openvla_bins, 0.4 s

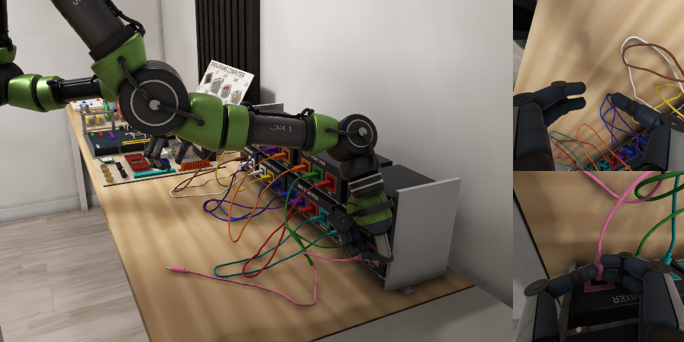R 201 167 885, 0 86 51, -49 -44 75, 2, tips 0 -9 126, 12 11 130, -12 10 130. L -213 -11 1174, 3 94 34, 58 -29 76, 32, tips 0 25 130, 12 -24 131, -12 -24 131. Base. Camera 1305, 0 -93 -36

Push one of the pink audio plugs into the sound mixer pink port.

136 125 131 128 128 128 0 128 129 127 128 128 129 128 127 128 128 128 128 128 128 128 65 128 128 128 128 128 128 128 128 128 128 128 128
